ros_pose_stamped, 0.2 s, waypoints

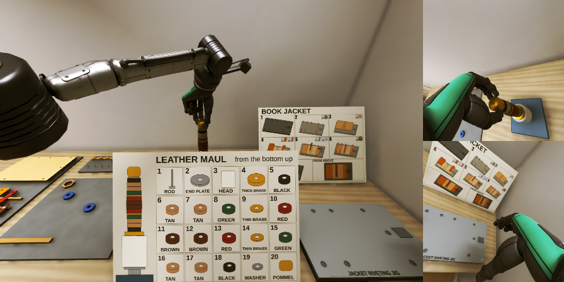R 378 -425 251, -1 0 -100, 97 -26 -1, 96, tips 15 -12 123, 21 106 124, 4 106 125, -13 107 122, -28 104 102. L 644 71 260, 0 0 -100, -84 -54 0, 28, tips 16 -26 124, 24 -69 125, 7 -68 125, -10 -42 56, -22 -42 51. Base. Camera 157 7 466, 87 6 -49, 7 -100 -1
right_pose: {position: {x: 0.3783, y: -0.4250, z: 0.2511}, orientation: {x: -0.794, y: -0.608, z: 0.002, w: 0.002}}
right_gripper: {position: 0.0960}
right_thumb: {thumb_x: 0.0150, thumb_y: -0.0120, thumb_z: 0.1231}
right_index: {index_x: 0.0211, index_y: 0.1056, index_z: 0.1242}
right_middle: {middle_x: 0.0040, middle_y: 0.1063, middle_z: 0.1253}
right_ring: {ring_x: -0.0125, ring_y: 0.1067, ring_z: 0.1216}
right_little: {little_x: -0.0281, little_y: 0.1044, little_z: 0.1022}
left_pose: {position: {x: 0.6443, y: 0.0711, z: 0.2604}, orientation: {x: -0.878, y: 0.478, z: 0.001, w: 0.001}}
left_gripper: {position: 0.0277}
left_thumb: {thumb_x: 0.0158, thumb_y: -0.0257, thumb_z: 0.1241}
left_index: {index_x: 0.0238, index_y: -0.0685, index_z: 0.1250}
left_middle: {middle_x: 0.0067, middle_y: -0.0684, middle_z: 0.1252}
left_ring: {ring_x: -0.0100, ring_y: -0.0422, ring_z: 0.0562}
left_little: {little_x: -0.0218, little_y: -0.0415, little_z: 0.0510}
base: {forward: 0.0000, left: 0.0000, turn_left: 0.000}

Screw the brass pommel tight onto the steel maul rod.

right_pose: {position: {x: 0.3787, y: -0.4253, z: 0.2512}, orientation: {x: -0.794, y: -0.608, z: 0.001, w: 0.002}}
left_pose: {position: {x: 0.6436, y: 0.0703, z: 0.2605}, orientation: {x: -0.949, y: 0.314, z: 0.002, w: 0.003}}
left_gripper: {position: 0.0275}
left_thumb: {thumb_x: 0.0161, thumb_y: -0.0260, thumb_z: 0.1240}
left_index: {index_x: 0.0237, index_y: -0.0681, index_z: 0.1250}
left_middle: {middle_x: 0.0066, middle_y: -0.0681, middle_z: 0.1251}
left_ring: {ring_x: -0.0105, ring_y: -0.0417, ring_z: 0.0567}
left_little: {little_x: -0.0214, little_y: -0.0415, little_z: 0.0509}
base: {forward: 0.0000, left: 0.0001, turn_left: 0.000}
